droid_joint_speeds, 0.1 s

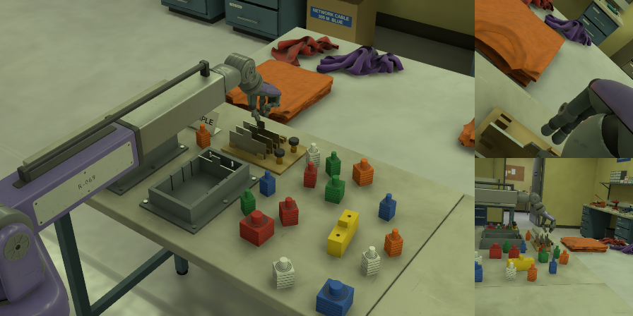R joints -21 91 274 1 -54 -1, 849 334 101, 0 0 -100, 92 38 0, 15, tips 15 33 122, 23 63 123, 7 63 123, -8 31 78, -18 32 70. Torso joints 652. Base. Camera 2 -1077 1115, 39 72 -58, 87 -50 -3

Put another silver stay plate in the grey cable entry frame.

[0.00, -0.06, -0.005, 0.00, 0.06, 0.00, 0.83, 0.000, 0.000, 0.000, 0.000, 0.000, 0.000, 0.000, 0.000, 0.000, 0.000, 0.000, 0.000, 0.000, 0.000, 0.000, -0.001, 0.000, 0.000, 0.00]
